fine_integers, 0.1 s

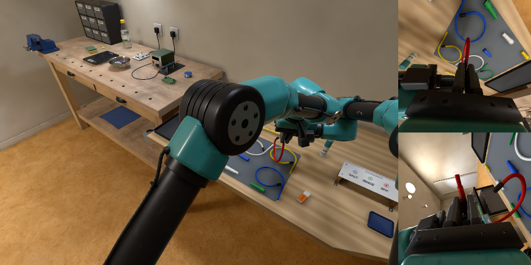R 712 -192 199, 6 98 -18, 0 -18 -98, 14. L 657 -185 203, 13 1 -99, -1 100 0, 6. Camera 53 15 708, 74 14 -65, 18 -98 0
71232,-19156,19943,-17557,469,-479,1383,65723,-18498,20283,-206,30142,78,615

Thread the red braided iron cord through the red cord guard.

71222,-19164,19923,-17559,463,-476,1213,66132,-18522,20182,-207,30133,81,0
